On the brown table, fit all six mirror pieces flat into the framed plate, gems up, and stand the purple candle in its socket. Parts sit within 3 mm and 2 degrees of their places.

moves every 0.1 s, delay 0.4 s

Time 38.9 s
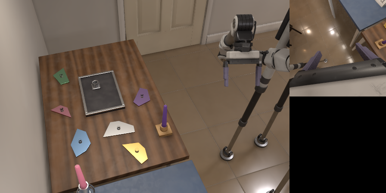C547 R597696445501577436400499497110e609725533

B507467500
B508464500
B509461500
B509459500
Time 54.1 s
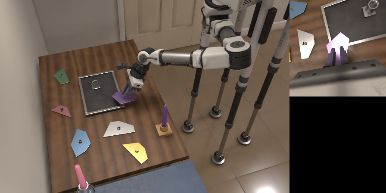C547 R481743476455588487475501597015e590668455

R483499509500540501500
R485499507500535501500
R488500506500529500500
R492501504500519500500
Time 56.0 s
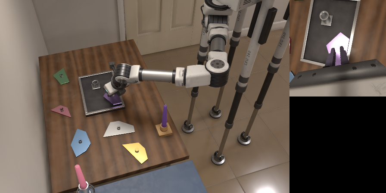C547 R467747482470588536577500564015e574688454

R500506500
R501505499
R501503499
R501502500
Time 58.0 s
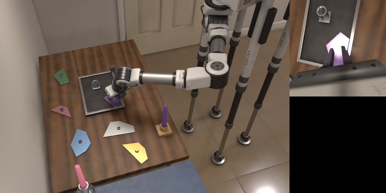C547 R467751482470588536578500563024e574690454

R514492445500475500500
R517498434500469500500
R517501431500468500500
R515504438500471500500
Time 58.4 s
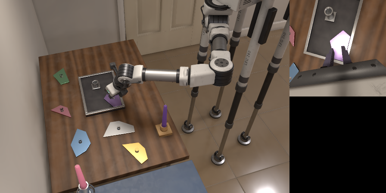C547 R468744478468588534573500568024e577686454

R512506450499477499500
R508506467499485499500
R504505481499491500500
hold
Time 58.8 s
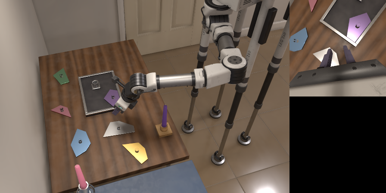C547 R475742450456588517538500593036e589682453

R501501498500499500500
hold
hold
hold
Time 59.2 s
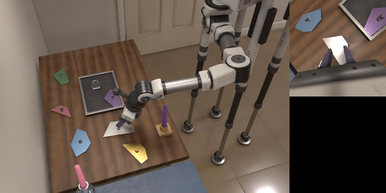C547 R478744438454589508519501598036e592681453

R498504501
R497508501
R495514500
R495517500
R495516501
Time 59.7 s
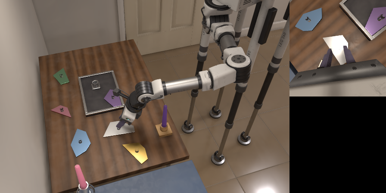C547 R478744438454589508519501598036e593681453

R496512501500500500464
R498507500
R500504500
R500502500
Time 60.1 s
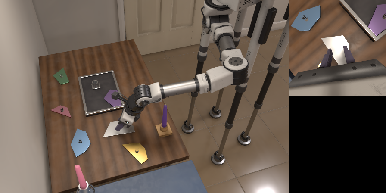C547 R477749438454589508519501598036e591684453

hold
hold
R500492500
R500482502500499500500
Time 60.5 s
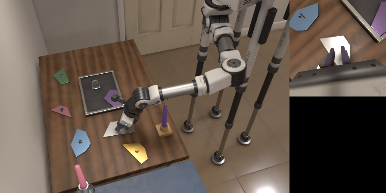C547 R476753438454589508519501598016e590686453

R498470509500494500500
R496464519500488500500
R492467532500478500500
R489477543500471500500e489453508
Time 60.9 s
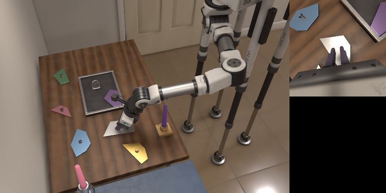C547 R476752438454589508519501598015e590685453

R487488550500467500500e480466507
R488495550500466500500e474494502
R487499551500464501500e462505502
R487500554500462501500e448500507
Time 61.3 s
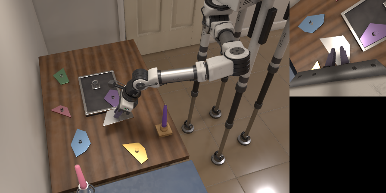C547 R474739447454589498497501600015e590673454

R486499558500460501500
R486499560500459500500
R486500559500459500500
R486500558500460500500
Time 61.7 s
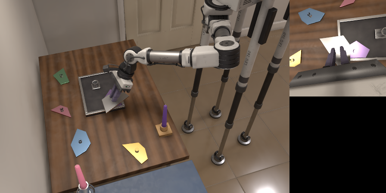C547 R468737468459588477452501588015e580667456

R488500553500464501500
R490500546500469501500e448503535
R493505532500478500500e464501528
R495512519500487500500e477502519
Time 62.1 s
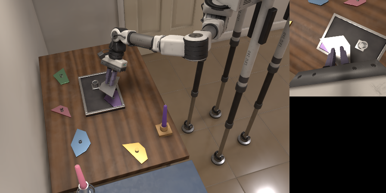C547 R463736491477588458413501550015e552664464

R498519508501494500500e488508508
R499522503e494511502
R500519500e497513499
R500514500e497510500
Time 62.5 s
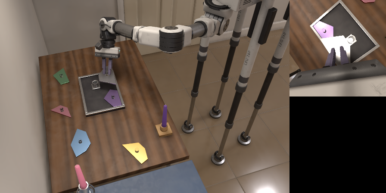C547 R459738508493588452401500514015e531665477

R500507500e499504500
hold
hold
hold
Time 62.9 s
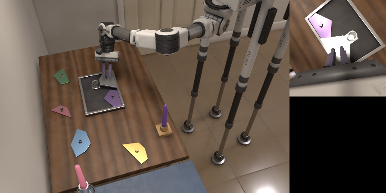C547 R458745509495588453401500510015e527669479

hold
R501501499499499500500
hold
R500503499
R500504500
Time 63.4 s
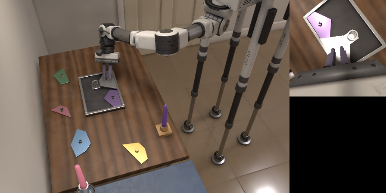C547 R458747509495588453401500511015e527670479

R500505500
R500505500
R500504500
R500504500
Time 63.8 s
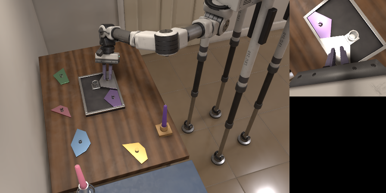C547 R458747509495588452400500510015e527670480

hold
hold
R500501500500500500510
R500501500501500500509
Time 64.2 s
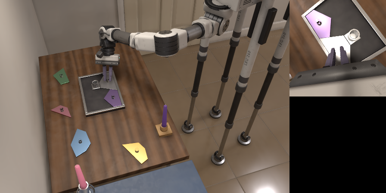C547 R458750509495588452400500510015e526672480

hold
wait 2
R500500500
hold
hold
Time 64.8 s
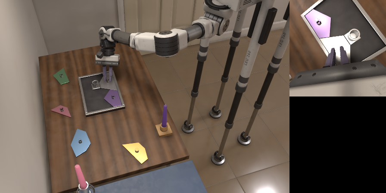C547 R458750509495588453400499510015e526672479

R500492500
R501483498
R504475489499499500500
R509473478499497500512
R515479462499495500500
R520487448500493500500
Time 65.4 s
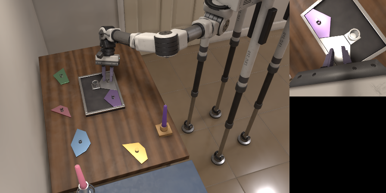C547 R458750509495588453400500510024e527672479

R524495436500491500500
R526498432499491500500
R527500431499491500500
R527500431499491500500
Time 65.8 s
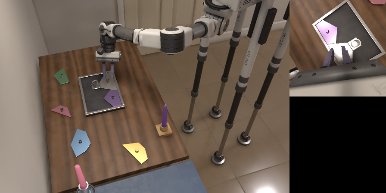C547 R461740503496588452400499507024e533666475

R527500430499490500500
R527500430499490500500
R527500430499491500500
R527501430499491500500
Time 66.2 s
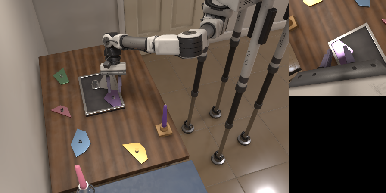C547 R472738474502587451400499494036e549663465

R527502431499491499500
R526505433499491500500
R522510442499492500500
R518514452499494500500
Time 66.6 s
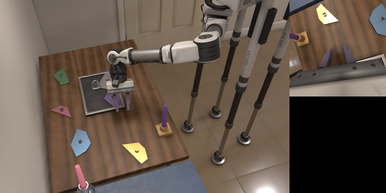C547 R483738446509587451402499481036e563663460

R512512469500496500500
R506508483
R502504494500499500500
hold
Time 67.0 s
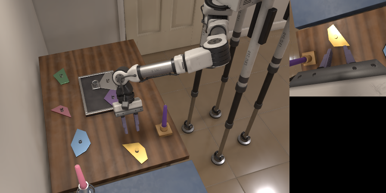C547 R492739422514586452404499470036e571666457

hold
hold
hold
hold
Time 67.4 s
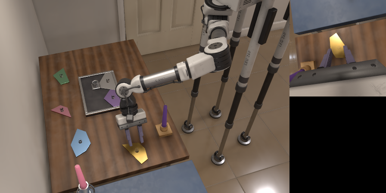C547 R497744411517586453406500465036e572670456

hold
R499499501
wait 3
R501504498
R501508497
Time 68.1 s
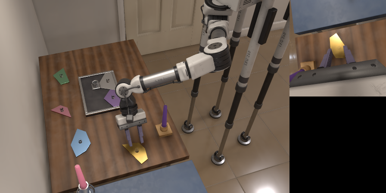C547 R497744411517586453406500465036e572670456

R502513495
R501516495
R501515495499500500500
R500512497499500500464
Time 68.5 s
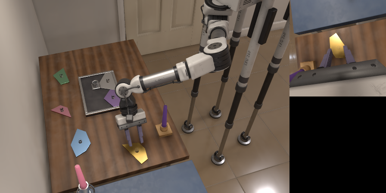C547 R497744411517586453406500465036e572670456

R501507498
R501504499
hold
hold
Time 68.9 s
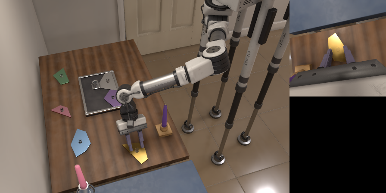C547 R497750409517586452406500465036e571673456

hold
hold
hold
hold
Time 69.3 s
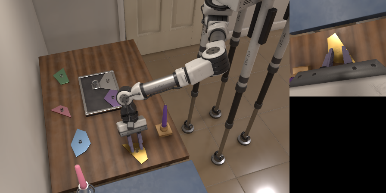C547 R497751408517586452406499465020e571674456

R499492500
R498482502500502500500
R494470510500506500500
R489464521500512500500
R480468537500520500500
R473477550500527500500
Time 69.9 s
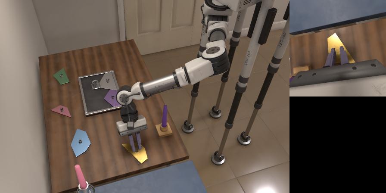C547 R497751408517586452406500465015e571674456

R467489560500532500500
R464496564501535500500
R462500566501537500500
R462500566500537500500
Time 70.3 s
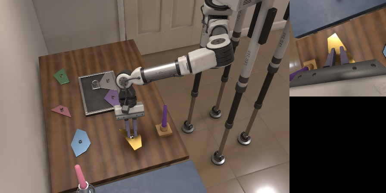C547 R493738416510586450402499480015e574665457

R463500566500536500500
R463500566500536500500
R463500566501536500500
R463501566501537500500
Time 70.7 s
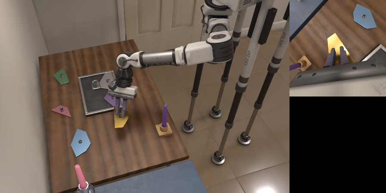C547 R477736444483586452406500533015e573662458

R463501566500537500500e474505506
R462500566500536500500
R463500566500536500500
R464500564501535500500
